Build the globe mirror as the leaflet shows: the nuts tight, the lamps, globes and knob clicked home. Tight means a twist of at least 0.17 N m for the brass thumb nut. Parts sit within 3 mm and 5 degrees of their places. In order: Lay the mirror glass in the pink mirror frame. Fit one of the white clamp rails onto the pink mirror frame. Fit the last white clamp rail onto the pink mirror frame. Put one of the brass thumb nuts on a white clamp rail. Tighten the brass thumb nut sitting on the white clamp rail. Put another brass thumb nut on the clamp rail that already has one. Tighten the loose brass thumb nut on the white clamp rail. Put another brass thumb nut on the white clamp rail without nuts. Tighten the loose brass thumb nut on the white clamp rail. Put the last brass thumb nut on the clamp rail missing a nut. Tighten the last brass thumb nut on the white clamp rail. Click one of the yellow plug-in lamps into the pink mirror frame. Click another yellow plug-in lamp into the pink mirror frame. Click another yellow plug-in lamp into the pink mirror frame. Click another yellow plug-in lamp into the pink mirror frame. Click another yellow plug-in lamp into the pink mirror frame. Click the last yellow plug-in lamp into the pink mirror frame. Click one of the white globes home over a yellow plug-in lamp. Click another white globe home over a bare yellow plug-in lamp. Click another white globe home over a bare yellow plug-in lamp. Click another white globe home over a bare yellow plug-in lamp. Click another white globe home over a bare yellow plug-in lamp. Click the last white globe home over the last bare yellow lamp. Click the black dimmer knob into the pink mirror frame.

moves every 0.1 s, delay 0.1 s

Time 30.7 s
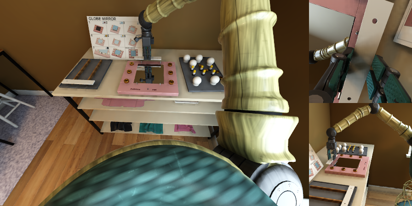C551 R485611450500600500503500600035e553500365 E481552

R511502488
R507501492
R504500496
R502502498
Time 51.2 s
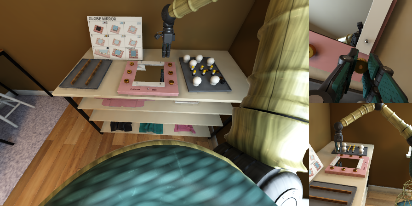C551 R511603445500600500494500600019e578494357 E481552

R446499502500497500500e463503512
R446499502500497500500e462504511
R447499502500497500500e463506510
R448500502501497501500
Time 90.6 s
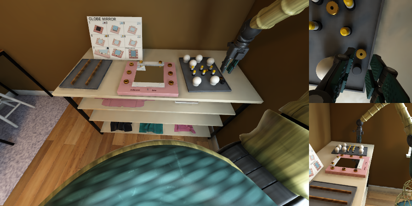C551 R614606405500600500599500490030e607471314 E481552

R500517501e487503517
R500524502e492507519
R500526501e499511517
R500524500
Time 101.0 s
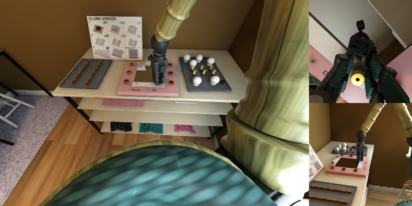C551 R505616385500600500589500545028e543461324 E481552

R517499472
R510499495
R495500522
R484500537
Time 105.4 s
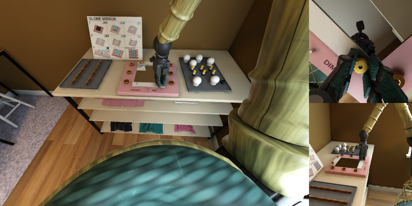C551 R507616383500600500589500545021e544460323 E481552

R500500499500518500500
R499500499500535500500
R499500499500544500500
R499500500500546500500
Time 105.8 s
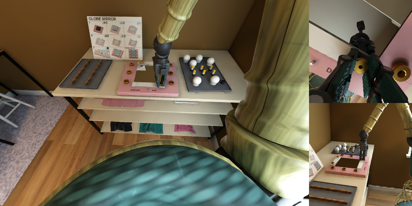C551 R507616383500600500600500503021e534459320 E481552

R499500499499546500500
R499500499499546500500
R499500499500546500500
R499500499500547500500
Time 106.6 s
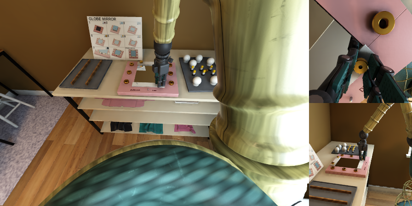C551 R507616383500600500537500407022e508461312 E481552

hold
hold
R499500499500501500512
hold
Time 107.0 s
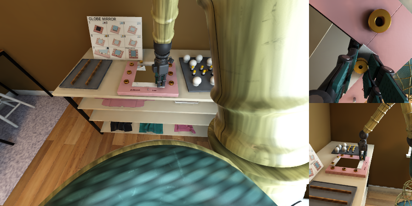C551 R507616383500600500533500406022e505462311 E481552

hold
hold
R501493500
R500480500
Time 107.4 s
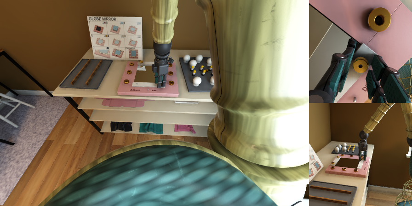C551 R507615383500600500533500406034e505461310 E481552

R503469501500496500496
R510465504500491500500
R519474509500484500500
R527488514500475500500
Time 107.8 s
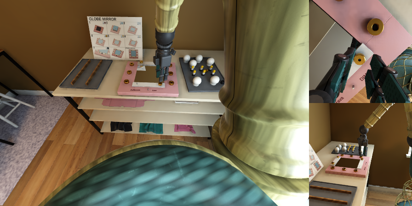C551 R511602385500600501545501411030e512456303 E481552

R533498517500470500500
R536501518500467500500
R536500518500466499500
R536500518500466499500
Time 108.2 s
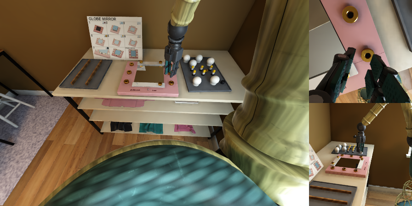C551 R526602393499600500582500442030e534455312 E481552

R536500518501466499500
R537500518501467500500
R537500517500467500500
R536500517500466499500e554511510
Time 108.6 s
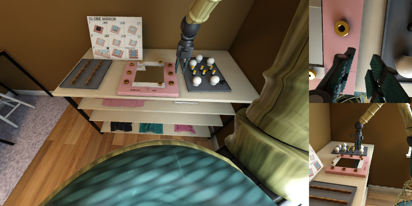C551 R540602400499600500599501483030e552457317 E481552

R535500518501466499500e554513508
R534500517501466499500
R533500517501466499500
R533500516501466499500
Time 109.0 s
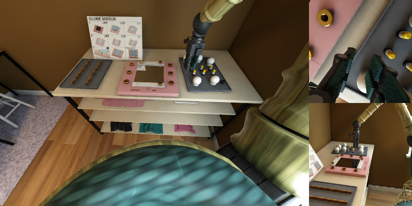C551 R557602408500600500591500541030e581464321 E481552

R533499516500466500500
R533499516500467500500
R533500517501466499500
R532500516501466499500e544526501
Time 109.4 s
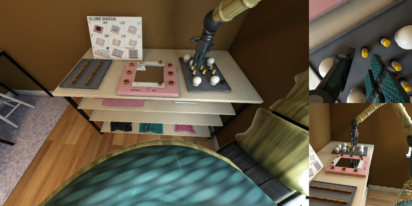C551 R570602415499600500565501576030e597471322 E481552

R531500515500467499500e543527501
R531500515500468500500
R528501514501471500500
R525502512501476499500
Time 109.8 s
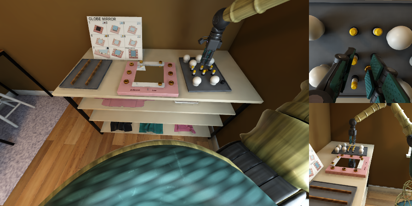C551 R583602422499600500520500598030e616483323 E481552

R523506511501483499500
R520512510500490499500
R515512507500496500500
R506506503500499500500
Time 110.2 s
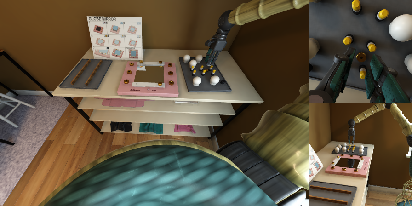C551 R593606426499600500498500600030e625492324 E481552

hold
hold
hold
hold
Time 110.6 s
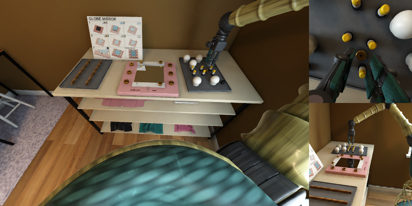C551 R594606427500600500498500600030e626493325 E481552

R501505500
R500510501
R500513501e502507505
R501512501e503507504
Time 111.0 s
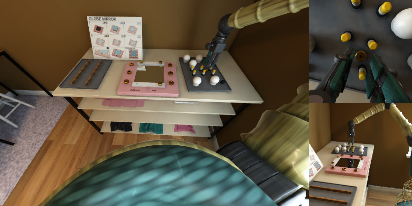C551 R594610427500600500498500600030e626494326 E481552

R500507500
hold
R499499499
hold
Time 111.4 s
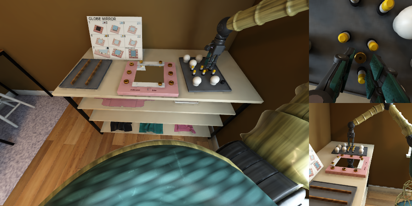C551 R594612427500600500498500600030e626495327 E481552

R500500500
R499505500
R499510500
R500513499
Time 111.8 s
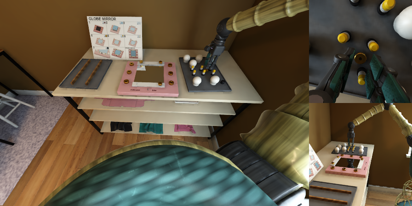C551 R594614427500600500498500600030e626496328 E481552

R500513499
R499513500
R499512500
R500508500
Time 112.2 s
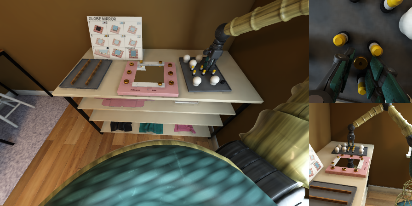C551 R594620427500600500498500600030e626497330 E481552

R500504499
hold
hold
hold
R500502500500500500470
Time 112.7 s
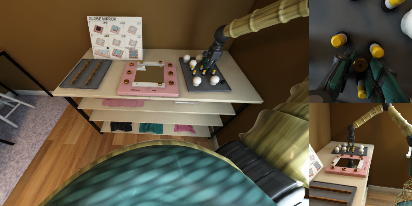C551 R594621427500600500498500600030e626498331 E481552

hold
R500502499
hold
R500496498
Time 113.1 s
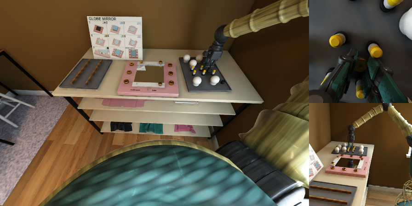C551 R594621428500600501497499600020e626498330 E481552

R500484498
R500471499e502491489
R499464499e502490488
R494466498e498488489
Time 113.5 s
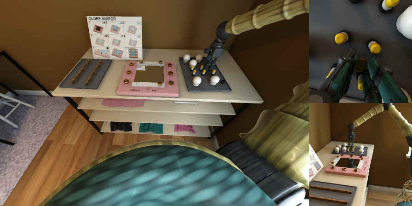C551 R594613427499600501498499600020e626495326 E481552

R486470496e493486491
R474478492e489485494
R460489486500499499500e484485499
R450497483500498500500
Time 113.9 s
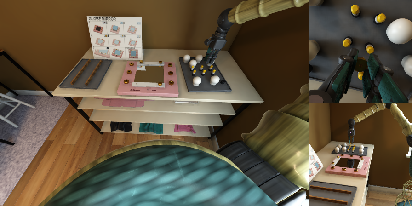C551 R588602425500600500498499600020e624490323 E481552

R447499483
R448499483499499501500
R448499483499498500500
R448499483e476488506
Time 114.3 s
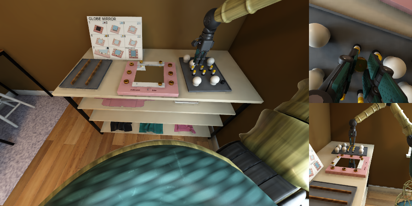C551 R564602417500600500495500600020e610481326 E481552

R447499483500499501500
R448500482500499501500
R448500483500498501500
R448499483
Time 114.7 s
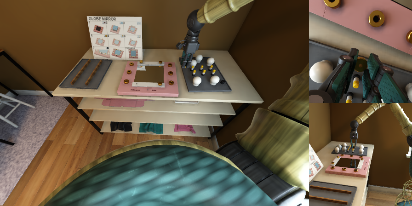C551 R542602410501600500493500600020e597475329 E481552

R448499483500499501500e471491507
R448499483500499501500e470492507
R448499483500499501500e468493507
R448499483500498501500
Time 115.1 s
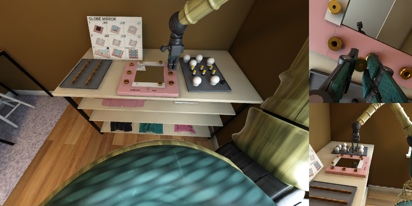C551 R522602403500600500491500600020e587472331 E481552

R448499483
R448499483500499501500
R448499483500499500500
R448499483500499500500
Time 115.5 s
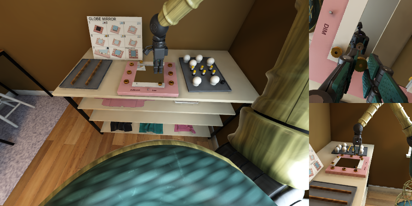C551 R500602396500600501489499599020e570469333 E481552

R448499484500498501500
R449503484e467502507
R452509485e465505508
R461515488499499501500e467506508
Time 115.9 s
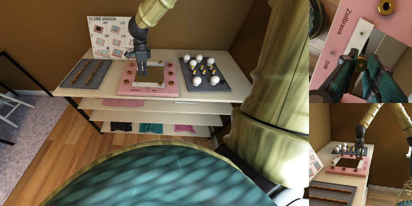C551 R475603387501600501487499599020e549468335 E481552

R473519491e473507508
R486516496e484506507
R495508499e494503504
Re500501501
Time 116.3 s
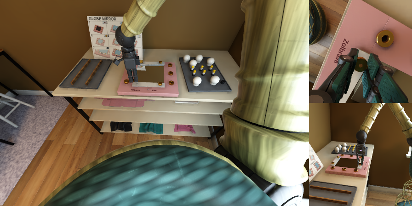C551 R465610384500600500486500599020e541470337 E481552

hold
hold
R500499500503500502500
R501499499505500504500
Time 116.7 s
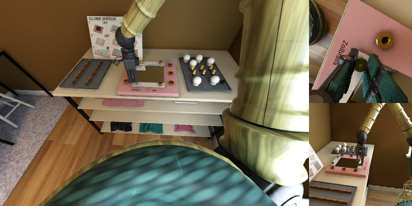C551 R465610384499600500486500599020e541470337 E481552

R502499497506500505500
R502500498507500506500
R501500498507500506500
R501499499505500505500
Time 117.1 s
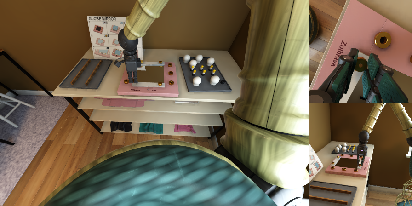C551 R465610384492599508487491599020e542467333 E481552

R500499499503500503500
hold
hold
hold
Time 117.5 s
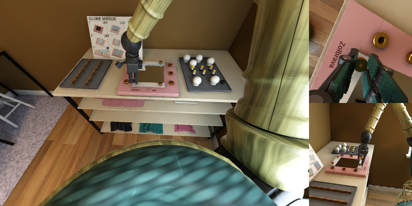C551 R466610383487598514487485598020e542465330 E481552

R507501501
R512503503
R511502503
R506501501
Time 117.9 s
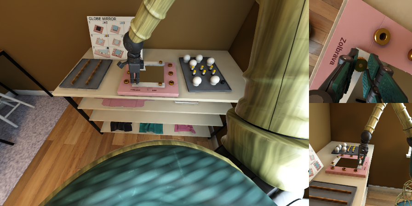C551 R468610384487598514487485598020e544465330 E481552

R502503500
R500505500500503500500
R499505500500517500500
R499504499500533500500
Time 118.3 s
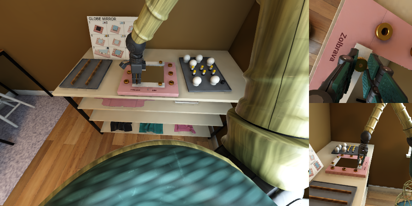C551 R470612384487598514489485598020e544465331 E481552

R497502498500540500500
R498503498500541500500
R499504499499541500500
R499503499499540500500
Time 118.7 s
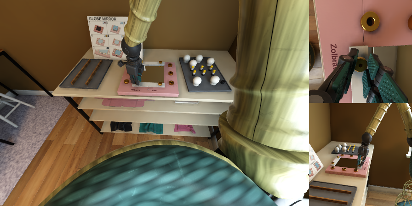C551 R470613384498598519549485586020e516461316 E481552

R498502499500540500500
R498503499500538500500e459506483
R499503499500524500500
hold
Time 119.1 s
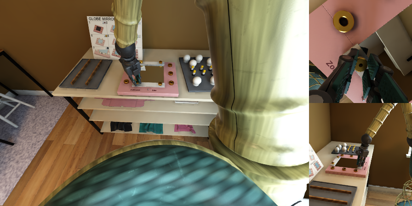C551 R469614384508598517588485546019e501463309 E481552

hold
R499502499499499500513
R499501499
R500502499497499501500
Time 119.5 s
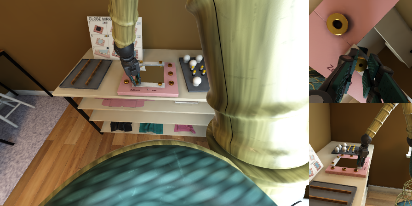C551 R469614384508598516589485543024e500463309 E481552

R501502501494499503500
R502503502492499504500
R501504502492499504495
R500503502492500504500
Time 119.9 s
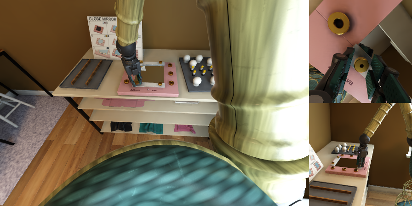C551 R469615384504600508589493545032e510464318 E481552

R501502500493500504500
R507501491
R509500486
R498499506
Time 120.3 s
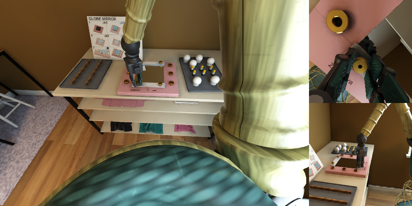C551 R471616382500600500589500545028e517464322 E481552

R486500531
R484502527
R491501505
R505499477
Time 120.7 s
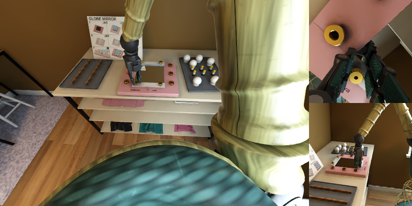C552 R467617390500600500589500546028e515467326 E481552

R516499463
R516499473
R509499495
R495500521
